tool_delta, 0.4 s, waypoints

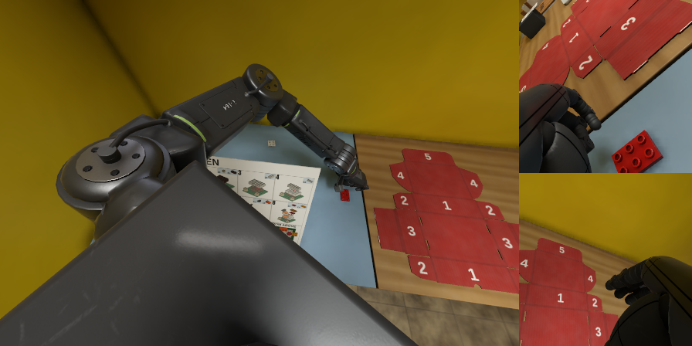R 517 230 30, 0 100 0, 65 0 76, 81, tips 13 -10 103, 18 89 104, 3 90 105, -11 90 102, -24 88 86. L 322 608 263, 0 100 0, -99 0 10, 29, tips 13 -10 91, 13 -68 91, 5 -37 63, -8 -34 56, -18 -33 50. Base. Head 40 61. Camera 1491, 0 88 48, 100 0 0

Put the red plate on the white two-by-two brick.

R501500500500500500500 L504497547501499502499t500499500i499499500m500500500r500500500l500500499 B500500500 E500500
